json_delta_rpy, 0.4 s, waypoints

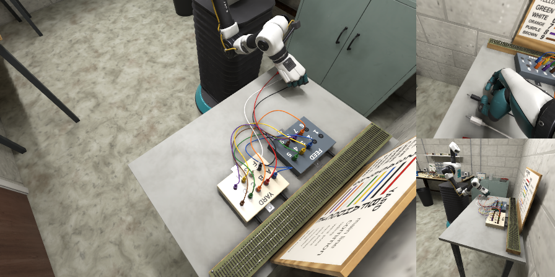R 549 -152 32, 7 42 -90, 99 -10 3, 5, tips 18 32 106, 18 62 108, 6 43 74, -10 40 66, -21 39 60. Base. Camera 829 -791 694, -40 26 -88, 62 78 -5

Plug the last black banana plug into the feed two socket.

{"arm": {"position": {"x": -6.0, "y": 7.8, "z": -15.5}, "rotation": {"roll": 2.8, "pitch": 1.4, "yaw": -1.1}, "thumb": {"thumb_x": -0.6, "thumb_y": 0.5, "thumb_z": 0.5}, "index": {"index_x": -0.2, "index_y": -0.3, "index_z": 0.1}, "middle": {"middle_x": 0.0, "middle_y": 0.1, "middle_z": -0.1}, "ring": {"ring_x": -0.1, "ring_y": -0.2, "ring_z": -0.5}, "little": {"little_x": 0.3, "little_y": -0.1, "little_z": 0.1}}, "base": {"forward": 0.3, "left": -0.2, "turn_left": 0.0}}
